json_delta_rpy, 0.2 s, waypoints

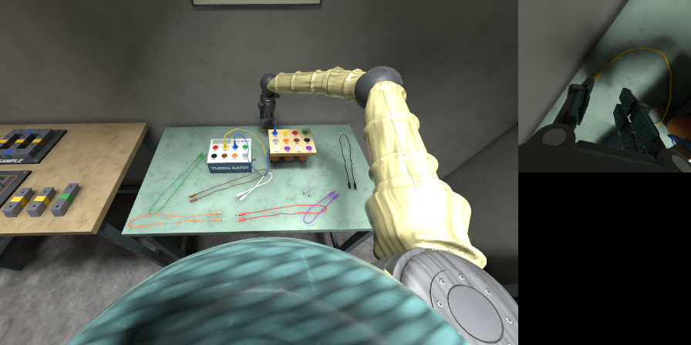R 974 -308 126, 16 -1 -99, -98 -14 -15, 45. Base. Head -16 53. Camera 122 -22 810, 58 -17 -80, -28 -96 0

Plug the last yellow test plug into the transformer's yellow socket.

{"arm": {"position": {"x": 21.8, "y": -27.5, "z": -32.2}, "rotation": {"roll": 2.3, "pitch": 4.2, "yaw": -18.9}, "grip": 0.41}, "head": {"pan": 0.9, "tilt": -0.2}}
